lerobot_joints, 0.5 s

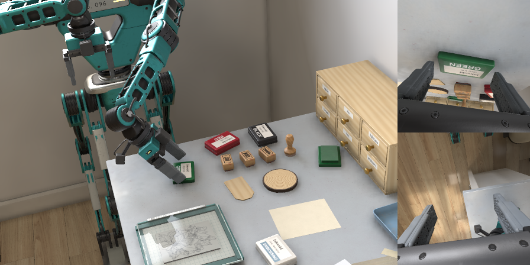R joints 106 31 -86 108 -73 97 -101, 384 -83 236, 0 0 -100, 0 100 0, 94. L joints 82 -17 -122 24 81 -90 121, 593 83 28, 15 60 -79, -97 24 0, 94. Torso joints 117. Camera 1862 -111 957, -82 17 -54, 26 96 -10
{"right_j1.pos": 105.9, "right_j2.pos": 31.0, "right_j3.pos": -85.7, "right_j4.pos": 108.3, "right_j5.pos": -73.0, "right_j6.pos": 97.4, "right_j7.pos": -101.0, "right_grip.pos": 100, "left_j1.pos": 82.4, "left_j2.pos": -16.8, "left_j3.pos": -121.8, "left_j4.pos": 24.1, "left_j5.pos": 80.6, "left_j6.pos": -90.0, "left_j7.pos": 120.7, "left_grip.pos": 100, "t1.pos": 117.3}

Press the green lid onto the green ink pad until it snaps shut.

{"right_j1.pos": 105.9, "right_j2.pos": 31.0, "right_j3.pos": -85.7, "right_j4.pos": 108.3, "right_j5.pos": -73.0, "right_j6.pos": 97.4, "right_j7.pos": -101.0, "right_grip.pos": 100, "left_j1.pos": 81.2, "left_j2.pos": -16.8, "left_j3.pos": -121.9, "left_j4.pos": 22.8, "left_j5.pos": 80.0, "left_j6.pos": -89.0, "left_j7.pos": 120.1, "left_grip.pos": 100, "t1.pos": 117.3}
